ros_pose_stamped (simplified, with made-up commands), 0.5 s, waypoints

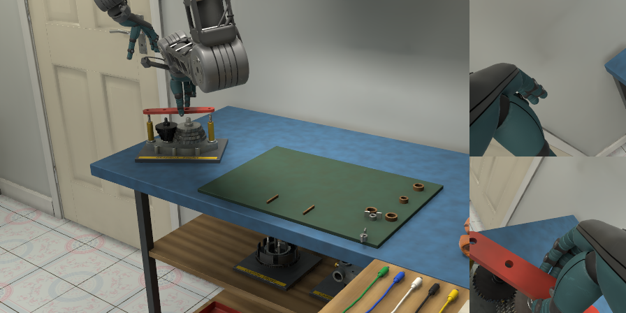R 200 97 934, 0 1 -100, 66 75 1, 31, tips 14 21 124, 23 67 125, 7 67 125, -10 43 56. L 299 491 1012, 1 1 -100, -99 -17 -1, 96, tips 15 12 123, 21 -106 124, 4 -106 125, -13 -107 122. Base. Camera -648 -1366 1473, 53 76 -38, 81 -59 -5
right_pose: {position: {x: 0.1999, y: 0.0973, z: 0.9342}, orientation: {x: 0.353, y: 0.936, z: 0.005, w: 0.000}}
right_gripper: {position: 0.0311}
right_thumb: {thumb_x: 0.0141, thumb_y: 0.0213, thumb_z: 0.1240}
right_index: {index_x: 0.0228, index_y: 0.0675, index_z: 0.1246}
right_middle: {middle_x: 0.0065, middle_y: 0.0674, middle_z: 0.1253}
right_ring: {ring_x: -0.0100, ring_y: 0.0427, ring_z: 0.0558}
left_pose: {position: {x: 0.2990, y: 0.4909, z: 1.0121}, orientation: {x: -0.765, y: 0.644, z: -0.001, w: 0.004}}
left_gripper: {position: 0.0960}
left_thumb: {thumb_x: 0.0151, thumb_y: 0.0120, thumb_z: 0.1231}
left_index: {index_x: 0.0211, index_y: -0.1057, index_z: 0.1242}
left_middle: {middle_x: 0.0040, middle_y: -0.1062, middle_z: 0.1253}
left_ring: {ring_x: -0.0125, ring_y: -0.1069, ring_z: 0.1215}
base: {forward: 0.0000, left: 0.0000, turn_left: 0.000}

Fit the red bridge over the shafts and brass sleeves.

right_pose: {position: {x: 0.2000, y: 0.0975, z: 0.9314}, orientation: {x: 0.355, y: 0.935, z: 0.006, w: 0.000}}
right_gripper: {position: 0.0166}
right_thumb: {thumb_x: 0.0152, thumb_y: 0.0483, thumb_z: 0.1161}
right_index: {index_x: 0.0221, index_y: 0.0582, index_z: 0.1224}
right_middle: {middle_x: 0.0053, middle_y: 0.0508, middle_z: 0.1190}
right_ring: {ring_x: -0.0100, ring_y: 0.0428, ring_z: 0.0557}
left_pose: {position: {x: 0.2992, y: 0.4908, z: 1.0120}, orientation: {x: -0.765, y: 0.644, z: -0.001, w: 0.004}}
base: {forward: -0.0001, left: 0.0002, turn_left: 0.000}
